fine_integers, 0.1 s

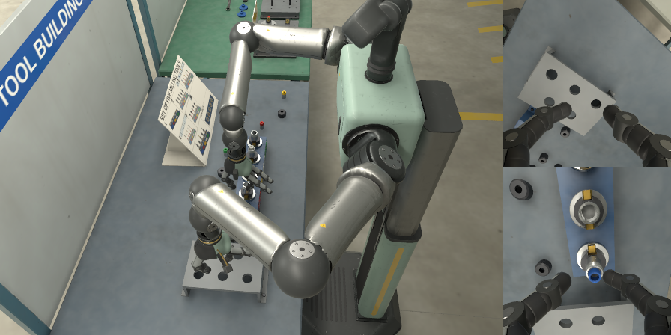R 434 -10 199, -1 2 -100, -100 4 1, 32, tips 0 -26 145, 23 102 129, 0 24 147, -23 102 129. L 452 352 315, 1 0 -100, 85 52 0, 32, tips 0 26 145, 23 -103 129, 0 -24 146, -23 -102 129. Base. Camera 259 891 1346, 9 -65 -75, -99 -9 -5
43383,-1050,19851,-21756,22597,258,3195,0,-2567,14481,2303,10245,12938,0,2399,14683,-2303,10244,12938,45232,35200,31488,15315,27322,3,3177,0,2585,14502,2303,-10294,12869,0,-2362,14643,-2303,-10223,12935,0,0,0

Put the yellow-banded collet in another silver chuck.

44947,-6188,20484,-21565,22792,261,3188,0,-2539,14478,2303,10171,12988,0,2392,14610,-2303,10170,12988,45235,35052,31514,15316,27324,27,3232,0,2578,14498,2303,-10326,12821,0,-2373,14637,-2303,-10220,12939,2,16,3
